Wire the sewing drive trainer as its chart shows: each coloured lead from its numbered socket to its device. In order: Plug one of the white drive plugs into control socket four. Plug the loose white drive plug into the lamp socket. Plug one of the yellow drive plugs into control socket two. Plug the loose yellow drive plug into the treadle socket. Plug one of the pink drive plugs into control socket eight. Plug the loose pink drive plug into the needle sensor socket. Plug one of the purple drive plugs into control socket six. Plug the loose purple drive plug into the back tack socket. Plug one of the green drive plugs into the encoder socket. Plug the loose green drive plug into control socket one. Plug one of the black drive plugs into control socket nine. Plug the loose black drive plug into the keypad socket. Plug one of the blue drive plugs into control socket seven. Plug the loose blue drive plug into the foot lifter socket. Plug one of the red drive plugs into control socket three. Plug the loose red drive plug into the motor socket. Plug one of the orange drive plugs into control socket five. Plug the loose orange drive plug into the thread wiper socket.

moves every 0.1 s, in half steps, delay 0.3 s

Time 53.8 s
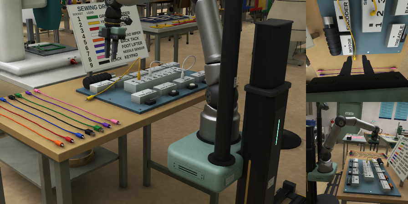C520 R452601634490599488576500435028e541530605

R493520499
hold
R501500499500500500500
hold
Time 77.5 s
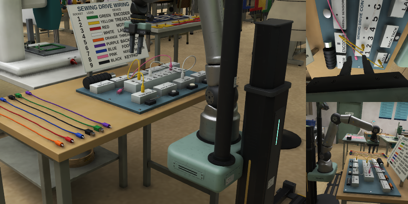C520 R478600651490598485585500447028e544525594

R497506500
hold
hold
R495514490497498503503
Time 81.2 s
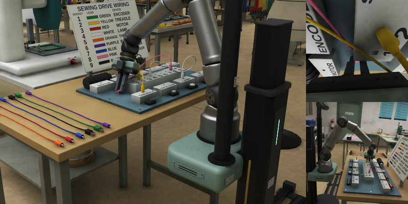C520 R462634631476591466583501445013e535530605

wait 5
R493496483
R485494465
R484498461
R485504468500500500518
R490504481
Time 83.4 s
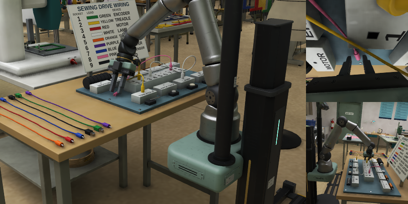C520 R459633624474588461583500445030e535530603

hold
hold
R501504499499496501500
R501506499496492502500
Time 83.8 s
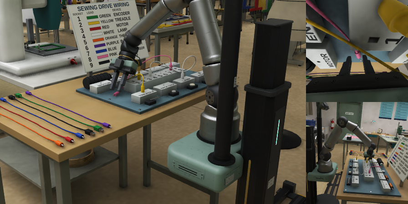C520 R459631625470585456583500445030e536531605

R501510499496488502500
R501512496495486503500
R501510496495488503500
R501508499496490502500
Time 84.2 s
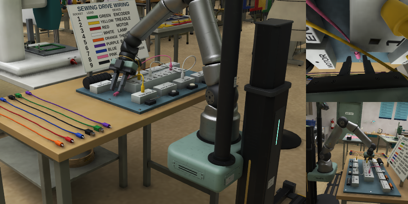C520 R459632625471584454585500447030e535531607

hold
hold
hold
R500500500500500500470
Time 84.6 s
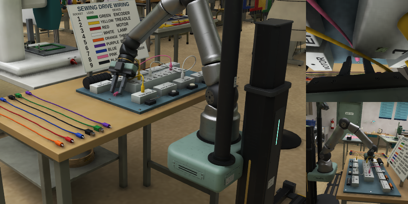C520 R459634624474582448590500456030e534534610

hold
hold
hold
hold
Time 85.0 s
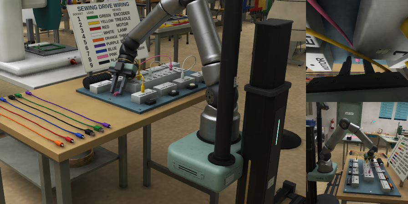C520 R459634624475581448590500456023e534534611

hold
R501480501503500500500
R502456504505500497500
R505434507514500494500
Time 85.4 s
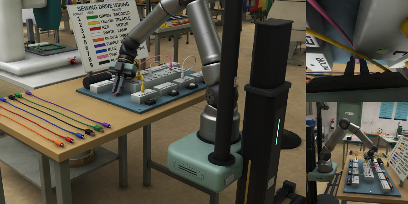C520 R459634624475581448590500456013e534534611

R505418512522500490500
R505406512529500486500
R505404518532500483500
R508406521532502483500
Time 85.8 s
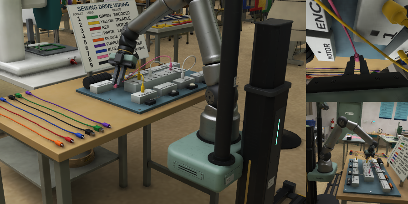C520 R460623625477586455590501456013e536530605

R511410526532502483500
R513420536533500484500
R515432549533500484500
R520444561532500483500
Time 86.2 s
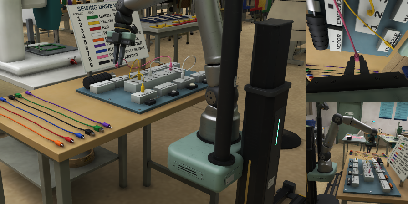C520 R462602629488597477589500455013e540525592

R524456569532500483500
R527468581533500484500
R532476590534500482500
R534484600534500482500
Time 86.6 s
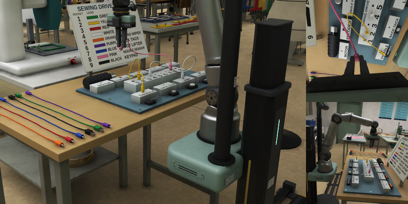C520 R466587641501600502589500455013e540525589

R533492602533500484500
R532502596533500484500
R530514586533500484500
R525530571533500484500e492504515
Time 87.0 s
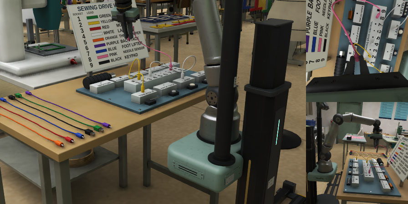C520 R473582662514595527589500455013e538526592

R519548554534500482500
R512570535534500482500
R505584518533500484500
R503594508530500484500
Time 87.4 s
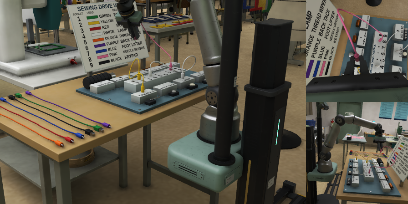C520 R479586680525583549589500454013e535527595

R502594504528500487500
R501582501515500495500
R500566500506500503500
R500548500
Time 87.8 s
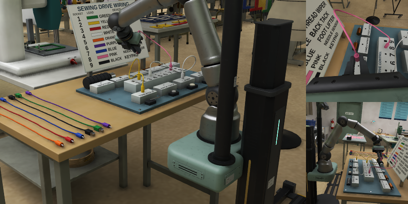C520 R480605684535565568589500454013e529529597

R499532499
R501514499
hold
hold
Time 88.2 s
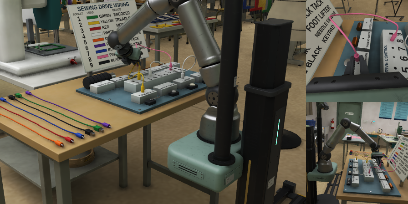C520 R480618684535561571589502454013e523533600

hold
R499508501
R500516503500500503500
R500518503
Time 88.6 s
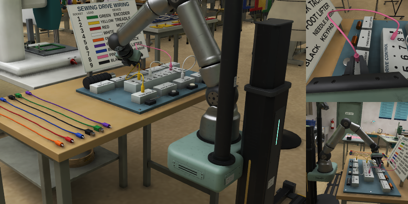C520 R481619684535561571589503454013e523533600

R500516500
R500516500
R500516500
R499520501
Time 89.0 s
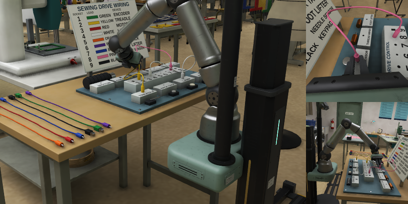C520 R481622684534562571589504454013e522534601

R499522501
R499526501497500500500
R499530501
R499526501
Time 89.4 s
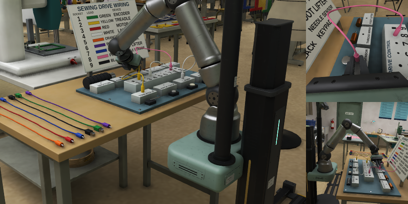C520 R481624684535561572589504454013e520535602

hold
hold
R500512503504500498500
R500504503512500495500
R500506503510500495500
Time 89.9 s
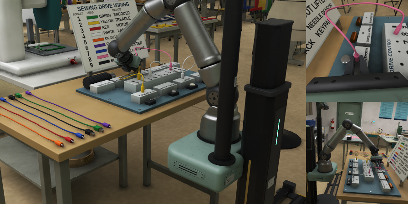C520 R480626684535560572589503454013e519536602

R500510503
R500514503e498504511
R500520503
hold
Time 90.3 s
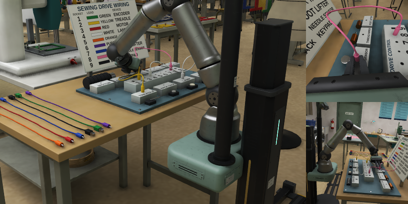C520 R480626684537554575589503454013e517537602

hold
R500510503
R500500503
R500498503
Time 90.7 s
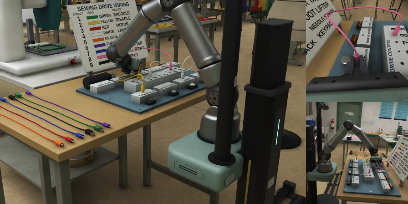C520 R480626684538552576589503454013e516537603

R500498503499500501511
hold
hold
hold
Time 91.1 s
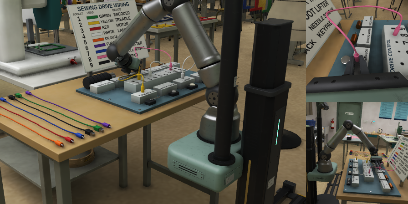C520 R480626684537554575589503454013e517536602

R500498500
R500484500500500497500
R500466500
R500444497494498500500
R500426497487496502504
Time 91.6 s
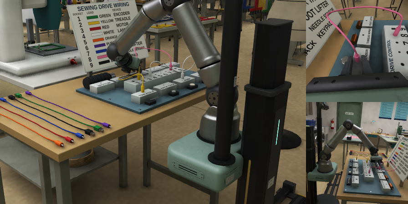C520 R480625685537554575589503454024e518536602

R500412497482492505500
R497406497475490510500
R495402490471490512500
R490408481468488512500
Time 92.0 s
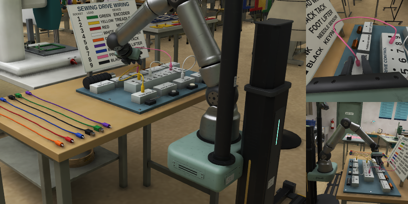C520 R480614684536558573589501455027e523532599

R485424463469486510500
R481442446468484509500
R476464425468482506500
R471482410469480505500
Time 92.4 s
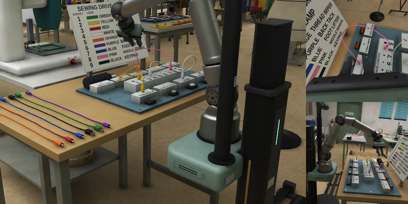C520 R479593682525575561593500463028e535526593

R467496398469480505500
R467502393468482503500
R468506388468482503500
R468506388468480503500
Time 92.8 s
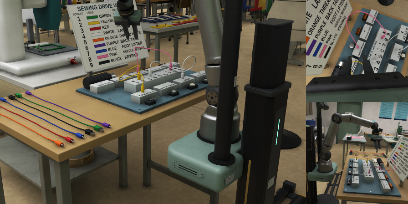C520 R474583666513589544597497476028e540524588

R470504390468480503500
R468506391469480502500
R470512393469478499500
R472518397469478499500
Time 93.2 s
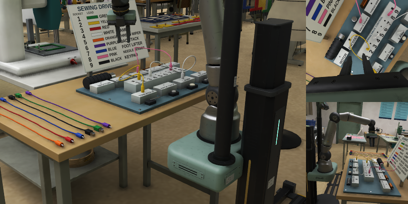C520 R467584641505597523600496492028e542523584

R473526404470478497500
R478532408471476493500
R478540413473476492500
R480544418474476490500
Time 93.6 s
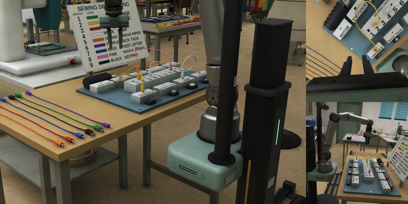C520 R460586617503600500599497510028e542523582

R483546423474474490500e462516530
R483550429475474489500
R486552431477474487500
R485552430477474487500
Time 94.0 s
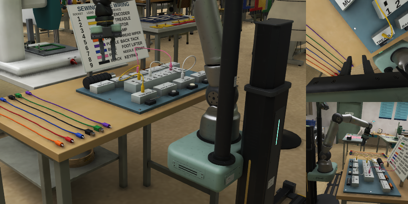C520 R455594598511597481596495529028e535525585

R486552431477474490500
R485552433477474490500
R485552433477474487500
R486550434478474488500
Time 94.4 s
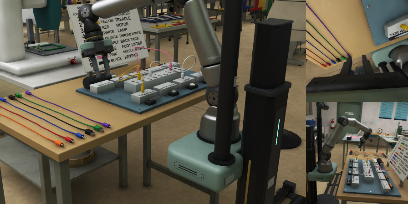C520 R452606582525591467587493549028e524530592

R490544443481478491500
R490536454484482491500
R491526468487488494500
R496516478491492498500
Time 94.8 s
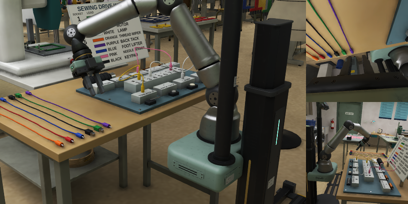C520 R449617567541581458575496566028e510539597

hold
R499502499
R500500500500500500500
R500500500
